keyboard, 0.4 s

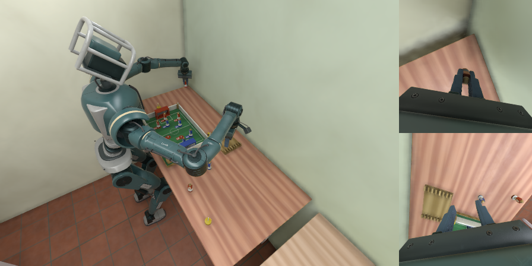R 159 717 639, 0 100 0, -41 0 -91, 46. L -106 831 1403, 1 97 24, 100 0 -7, 14. Base. Camera 925, 1 72 70, 100 -1 0

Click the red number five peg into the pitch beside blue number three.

L> d1 r63 x13
